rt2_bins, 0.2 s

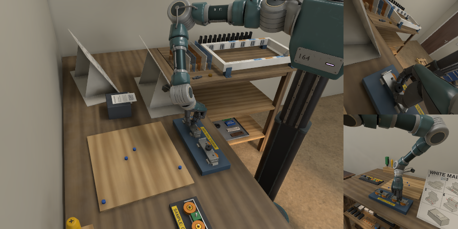R 225 -344 66, -1 1 -100, -100 8 1, 28, tips 14 25 124, 24 69 126, 6 68 126, -10 42 60, -22 40 53. Base. Camera 968 119 754, -63 -49 -60, -64 77 4

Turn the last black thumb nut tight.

0 128 129 128 128 127 212 178 129 128 128 127 128 128 128 129 128 127 130 129 128 128 129 128 128 128
